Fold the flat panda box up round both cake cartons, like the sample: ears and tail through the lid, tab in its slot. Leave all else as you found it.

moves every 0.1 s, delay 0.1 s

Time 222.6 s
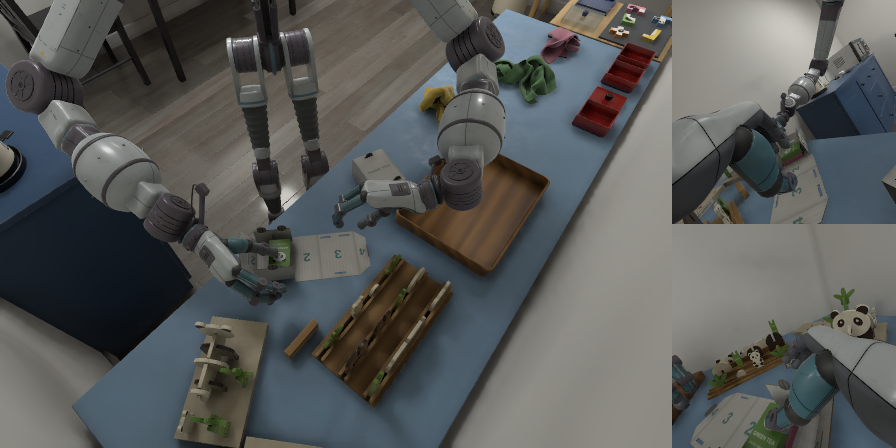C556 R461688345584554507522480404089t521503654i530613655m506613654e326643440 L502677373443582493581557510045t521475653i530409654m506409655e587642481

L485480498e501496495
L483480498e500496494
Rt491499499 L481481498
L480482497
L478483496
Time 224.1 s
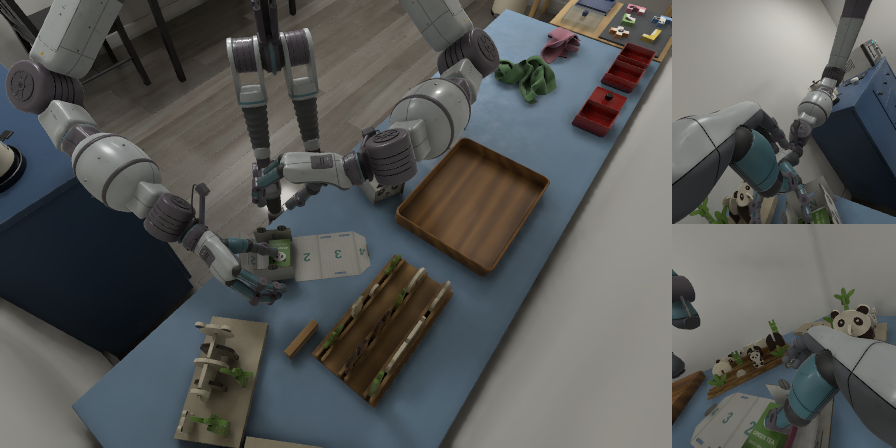C556 R461688345584554507522480404090t522503653i530613655m506613654e326642440 L461656369441580494580560509045t521475653i530409654m506409655e576641463

L487516492498500510500
Rt492498499 L489520490498500513500
L492522489498501514500
L495521488498500512500
Rt493497499 L501520490499500508500
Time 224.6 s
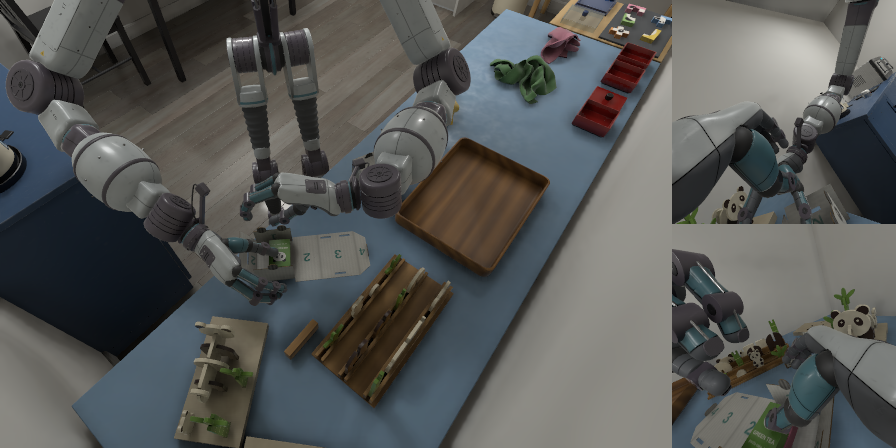C556 R461688345584554507522480404090t522503653i530613655m506613654e326643440 L456666363424565492565576506045t521475653i530409654m506409655e562656466

L507518493
L510516496501500498500e503497499
L509514498501500494500
L506508498
L501503499500500498500
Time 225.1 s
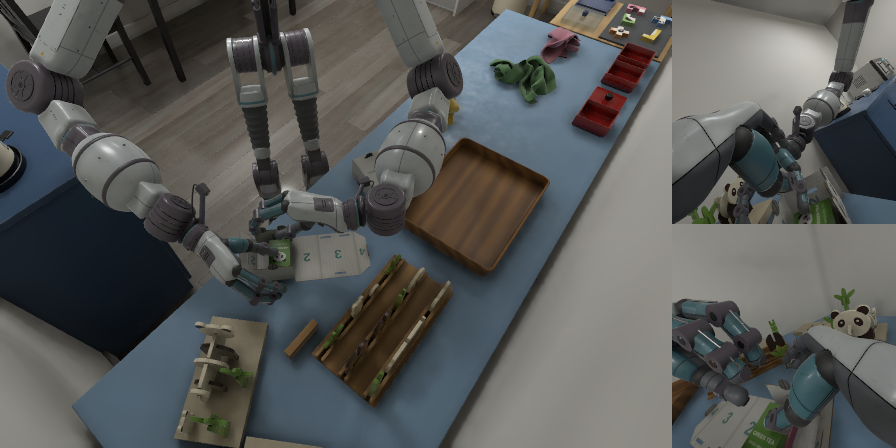C556 R461688345584554507522480405090t522503653i530613655m506613654e326642440 L460672362427567493567574506045t521475653i530409654m506409655e561656465

hold
hold
hold
hold
hold
